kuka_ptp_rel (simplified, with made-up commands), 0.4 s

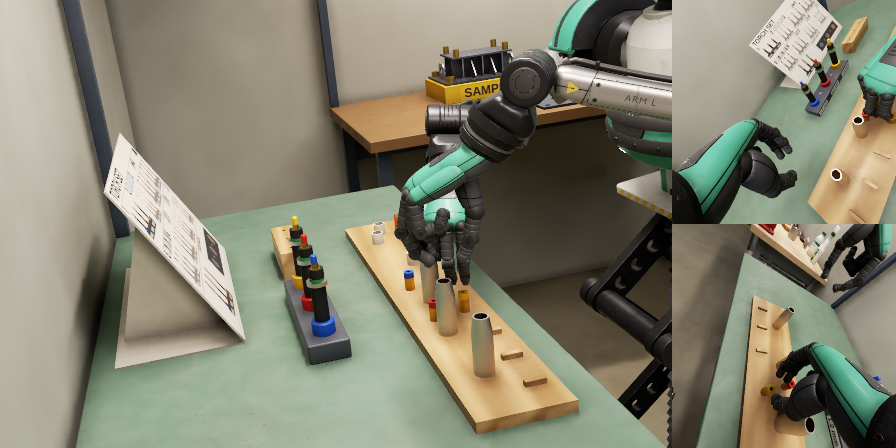R joints 65 22 -64 106 58 -72 10, 440 85 64, 0 0 -100, 46 89 0, 23, tips 15 28 125, 24 66 125, 6 66 126, -10 40 66, -21 39 60. L joints 86 73 -66 106 89 -67 2, 522 287 179, 0 0 -100, -87 50 1, 23, tips 15 -27 124, 24 -66 126, 7 -65 126, -10 -40 66, -21 -39 59. Torso joints 251. Base. Camera 774 1106 519, -15 -93 -32, -97 20 -12

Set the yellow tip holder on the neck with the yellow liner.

R: PTP_REL {A1 -0.56, A2 0.02, A3 -0.49, A4 0.26, A5 -0.63, A6 0.36, A7 0.22}
R: GRIP(23.3)
L: GRIP(23.2)
